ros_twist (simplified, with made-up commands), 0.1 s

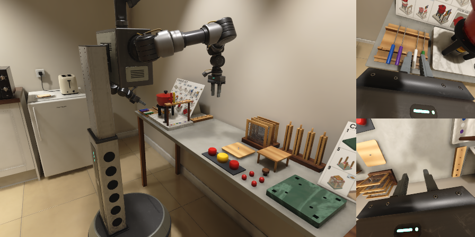R 564 -184 272, 0 -1 -100, -3 100 -1, 40. L 337 431 104, 78 -3 -62, -3 -100 0, 21. Base. Camera -373 -1180 587, 52 79 -33, 84 -55 0

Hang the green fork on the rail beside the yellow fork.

right_twist: {linear: {x: 0.000, y: 0.000, z: 0.000}, angular: {x: 0.00, y: 0.00, z: 0.00}}
right_gripper: {position: 0.040}
left_twist: {linear: {x: -0.046, y: -0.112, z: -0.125}, angular: {x: 0.00, y: 0.00, z: 0.00}}
left_gripper: {position: 0.021}
cmd_vel: {linear: {x: 0.000, y: 0.000}, angular: {z: 0.00}}
